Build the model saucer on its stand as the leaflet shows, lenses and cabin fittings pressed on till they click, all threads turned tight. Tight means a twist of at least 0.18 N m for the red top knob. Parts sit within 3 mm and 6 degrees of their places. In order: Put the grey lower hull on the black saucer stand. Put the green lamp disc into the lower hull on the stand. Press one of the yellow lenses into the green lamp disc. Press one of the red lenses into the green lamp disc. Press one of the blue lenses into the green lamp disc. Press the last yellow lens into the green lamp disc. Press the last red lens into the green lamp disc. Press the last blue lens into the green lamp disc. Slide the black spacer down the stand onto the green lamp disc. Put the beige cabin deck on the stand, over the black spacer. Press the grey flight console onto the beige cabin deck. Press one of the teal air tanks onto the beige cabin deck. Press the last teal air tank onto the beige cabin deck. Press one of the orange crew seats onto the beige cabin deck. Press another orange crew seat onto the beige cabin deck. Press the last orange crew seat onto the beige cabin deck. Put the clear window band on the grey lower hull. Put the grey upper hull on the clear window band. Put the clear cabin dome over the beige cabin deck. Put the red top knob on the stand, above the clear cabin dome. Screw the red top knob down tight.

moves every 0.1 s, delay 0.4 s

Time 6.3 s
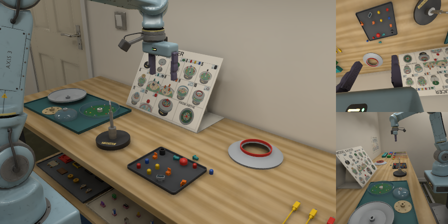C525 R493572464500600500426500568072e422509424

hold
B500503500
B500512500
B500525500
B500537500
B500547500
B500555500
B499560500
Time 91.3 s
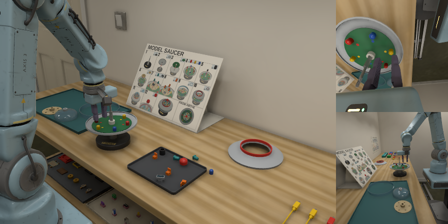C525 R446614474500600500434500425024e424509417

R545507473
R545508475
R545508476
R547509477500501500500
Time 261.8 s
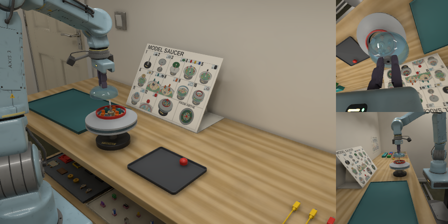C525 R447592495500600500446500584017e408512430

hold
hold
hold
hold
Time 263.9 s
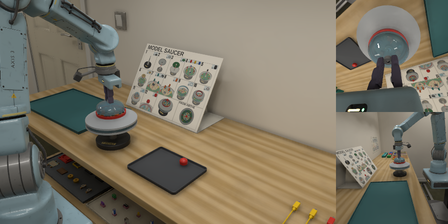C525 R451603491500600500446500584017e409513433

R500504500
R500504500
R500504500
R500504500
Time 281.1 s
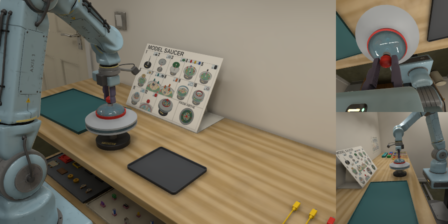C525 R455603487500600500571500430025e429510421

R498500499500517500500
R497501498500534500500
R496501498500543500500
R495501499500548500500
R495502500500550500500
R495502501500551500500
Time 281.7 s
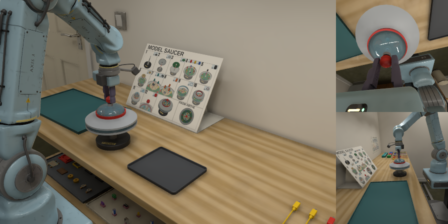C525 R455603487500600500569500428025e429510421

R495502501500551500500
R495502502500550500500
R496502503500550500500
R496502504500550500500
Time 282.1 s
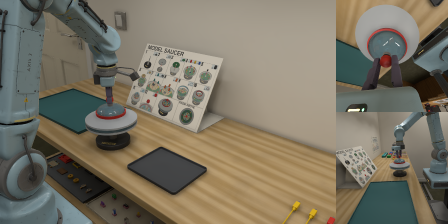C525 R453603486500600500501500400025e427510421

R497502505500551500500
R498502505500551500500
R499502505500550500500
R500502505500551500500
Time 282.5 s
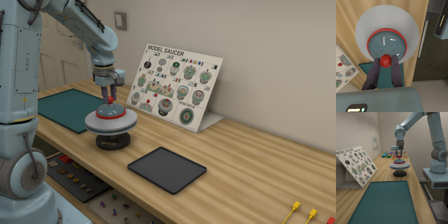C525 R451603487500600500432500427025e425510422

R501502505500553500500
R502502505500552500500
R503502504500553500500
R504502504500554500500e493502509
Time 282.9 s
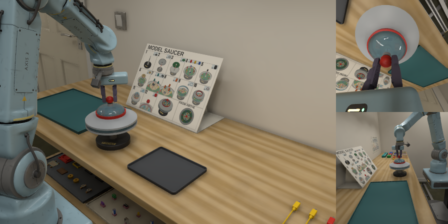C525 R449603489500600500400500493025e423510424

R505502503500554500500
R505502502500552500500
R504502501500539500500
R503502500500527500500
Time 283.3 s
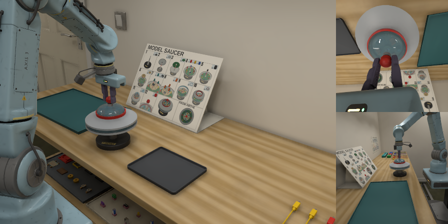C525 R450603491500600500418500558025e422511426

R502502499500520500500
R502502499500518500500
R502502499500518500500
R502502499500519500500
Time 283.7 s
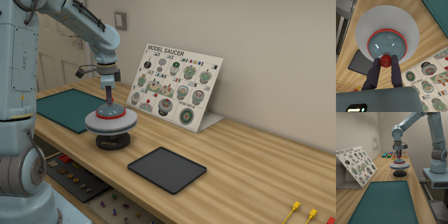C525 R452603492500600500486500599025e420511429

R503502498500529500500
R504502498500544500500
R504502496500553500500
R504502496500555500500
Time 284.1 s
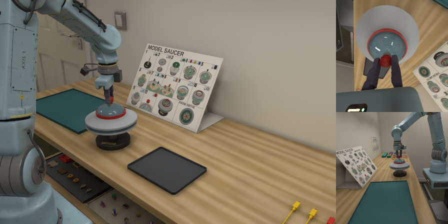C525 R453603492500600500512500599025e419511430

R503503495500555500500
R502503494500555500500
R500503494500553500500
R499503495500546500500e488502503
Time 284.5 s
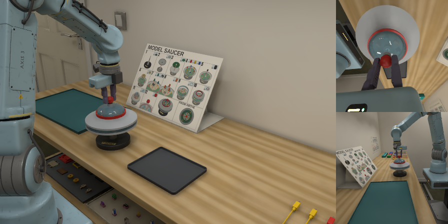C525 R455603492500600500568500573025e417512431

R499503496500534500500
R499502498500517500500
hold
hold
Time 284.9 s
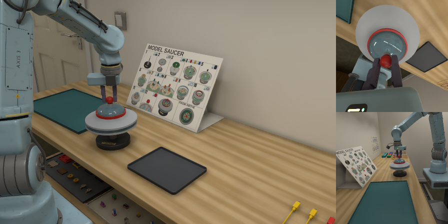C525 R456604490500600500599500510025e414512432

R500500500500500500500
hold
hold
hold
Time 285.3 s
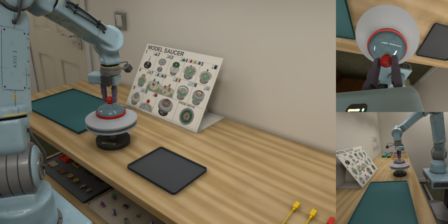C525 R456604489500600500595500470025e412512432

R500500500500500500510
R500500500500500500507
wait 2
R500500500500499500500
R500500501500488500500
R502500503500472500500
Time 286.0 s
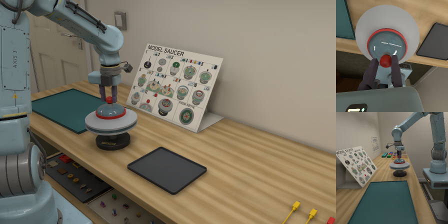C525 R456604488500600500595500470032e412512432

R502500505500459500500
R500500506500451500500
R498500506500447500500
R497500506500445500500
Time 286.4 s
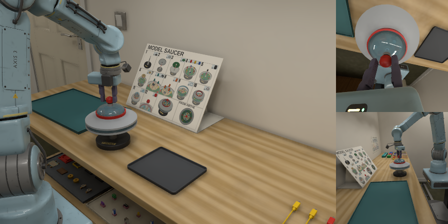C525 R456604489500600500597500477032e412512432

R495500506500446500500
R494500505500444500500
R494500503500444500500
R494500501500446500500
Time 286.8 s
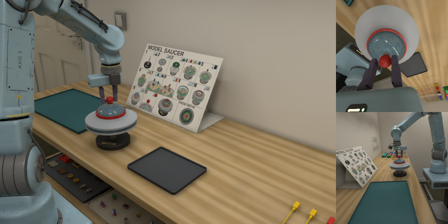C525 R456604491500600500584500554032e416512432

R493500500500446500500
R493500498500445500500
R493500497500446500500
R494500496500447499500
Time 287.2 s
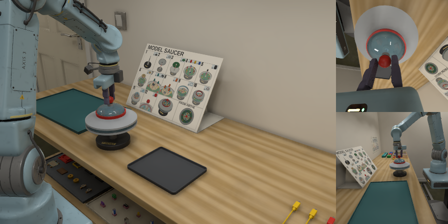C525 R453603493500600500517500598032e419512430

R495500495500447499500
R497500494500447500500
R498500494500448500500
R499500494500448500500
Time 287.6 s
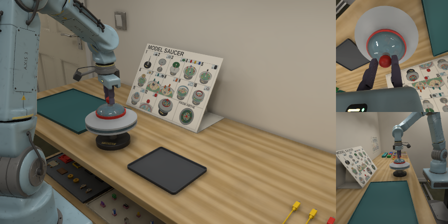C525 R450603492500600500441500581032e421511428

R500500493500448500500
R502500494500449500500
R502500494500450500500
R503500495500450500500
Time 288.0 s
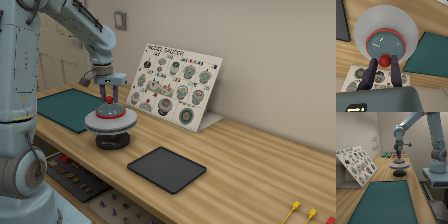C525 R449603490500600500401500514032e423510425

R504500495500450500500
R505500496500451500500
R506500498500451500500
R507500499500451500500
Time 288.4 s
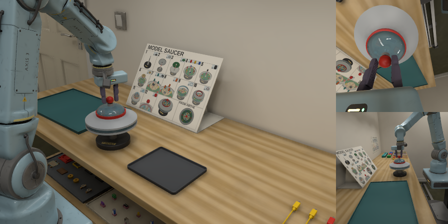C525 R450604487500600500419500442032e424510422

R506500500500451500500
R506500500500451500500
R506500501500454500500
R505500503500458500500e502501502
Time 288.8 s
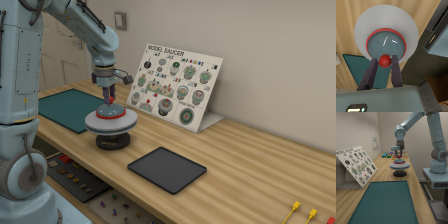C525 R452603486500600500471500404032e426510421

R503500504500467500500
R501500503500478500468
R500500502500489500500
hold
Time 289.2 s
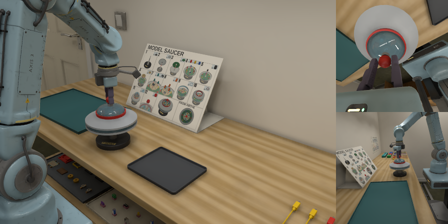C525 R454603486500600500548500412032e429510421

R500501500500499500500
R500501500
hold
hold
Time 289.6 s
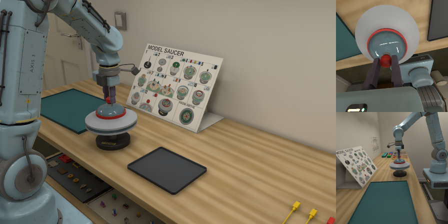C525 R455603487500600500571500429025e429510422

R498501499500517500500
R497502498500534500500
R496502498501544500500
R495502498501548500500
R495502499500550500500
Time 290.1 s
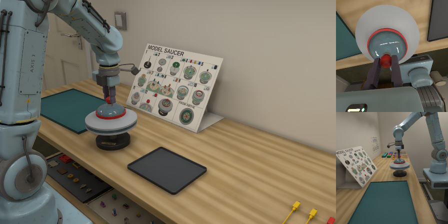C525 R455603487500600500571500430024e429510422

R495503500500551500500
R495503501500551500500
R495503502500551500500
R496503503500551500500
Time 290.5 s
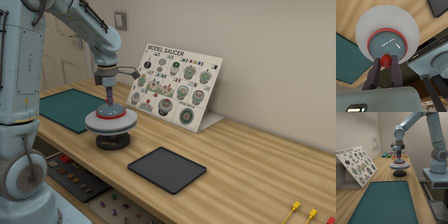C525 R453603486500600500519500402024e427510421

R496503504500551501500
R497503504500551501500
R498503505500551500500
R499503505500551500500
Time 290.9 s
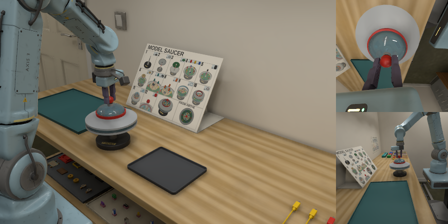C525 R451604487500600500455500411024e425510422

R500503505500551501500
R501503505500553501500
R502503505500554501500
R503503505500554501500e494502510
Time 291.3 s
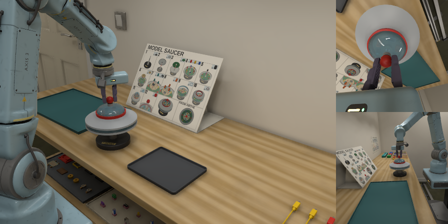C525 R450604488500600500403500475024e424510423

R504503504500554501500
R504503503500555500500
R505503502500555500500
R505503501500556501500
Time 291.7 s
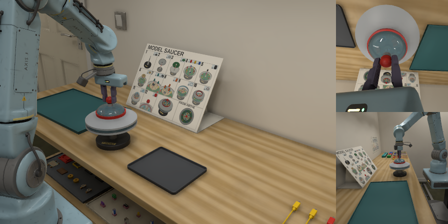C525 R450604490500600500408500540024e422511425

R506503500500556501500
R505503499500556501500
R505503498500556500500
R504503497500555500500
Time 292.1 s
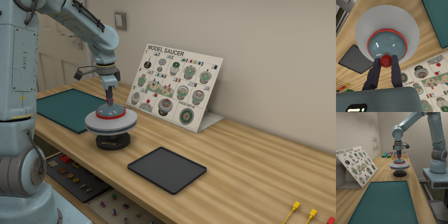C525 R452604492501600500475500597024e420511429

R504503496500556500500
R503503495500557500500e489502505
R502503495500556500500
R501503495500551500500
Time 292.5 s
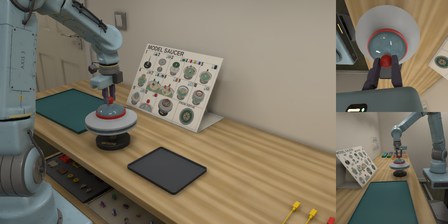C525 R454604492500600500546500589024e418512431

R500503495500546500500
R499503497500531500500
R499503499500514500500
hold
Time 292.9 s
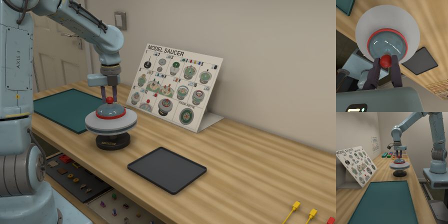C525 R456604490500600500599500517024e414512432

R500503500
R500500500
hold
hold
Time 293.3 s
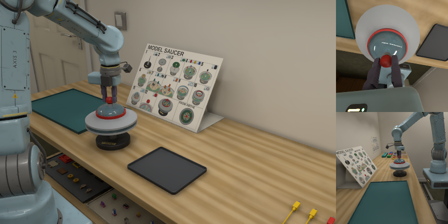C525 R455604489500600500596500471024e412513433

hold
hold
R500500500500500500510
R500500500500500500508
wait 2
R500500501500493500500
R501500503500478500500
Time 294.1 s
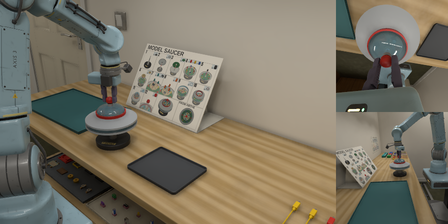C525 R456604489500600500596500471026e412513432

R502500505500463500500
R501501506500453500500
R499501506500447500500
R497500506500444500500
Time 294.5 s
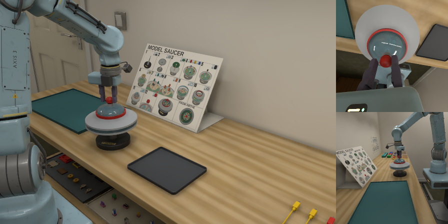C525 R456604489500600500597500475032e412513432

R496499505500444500500
R494500504500443500500
R493500503500443500500
R493500502500445500500
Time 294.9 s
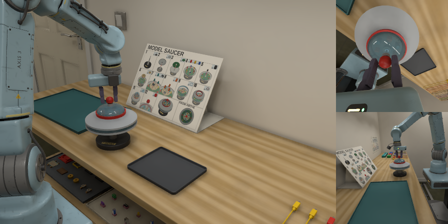C525 R456604491500600500592500539032e416512432

R494500501500446500500
R493501499500446500500
R493500497500446500500
R494500496500446500500
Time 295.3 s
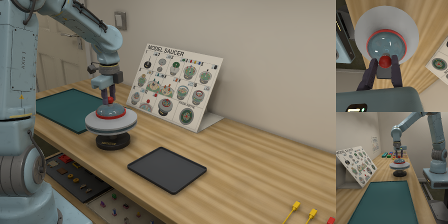C525 R453604493500600500531500595032e419512431

R496500495500446499500
R497500495500447499500
R497500494500448500500
R498500494500448500500
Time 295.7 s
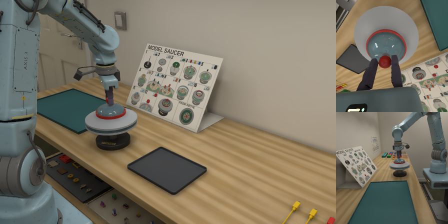C525 R450604492500600500453500588032e421511428

R500500493500448500500
R501500493500449500500
R503500494500450500500
R503500495500451500500
